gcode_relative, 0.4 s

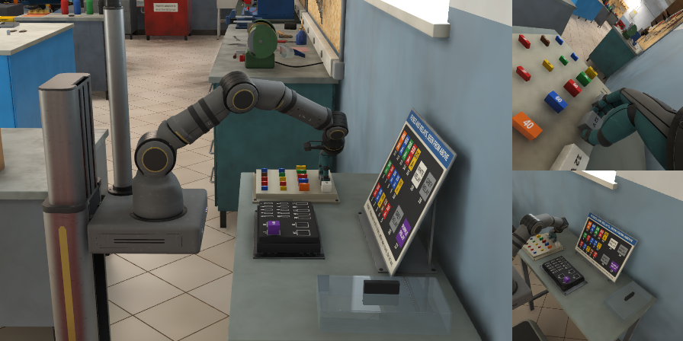R 522 255 21, 0 0 -100, 0 100 0, 29, tips 13 18 104, 20 60 105, 6 59 105. Base. Camera 313 -1685 681, 0 95 -31, 100 0 1

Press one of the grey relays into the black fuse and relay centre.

G91 G1 X0.3 Y-0.7 Z13.0 A0.0 B0.0 C0.0 S10.3
M100 (thumb) 0.0 2.6 -0.2
M100 (index) -0.5 -1.8 0.1
M100 (middle) 0.0 -1.7 -0.2
